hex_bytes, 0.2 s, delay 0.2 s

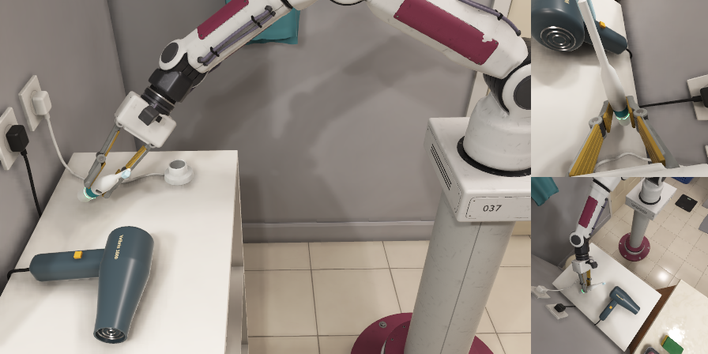R -324 606 794, -59 66 -46, -73 -69 -5, 26. Camera 684, -1 60 80, 100 1 0

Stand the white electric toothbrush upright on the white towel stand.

82578B75D7CB8389D7FFF
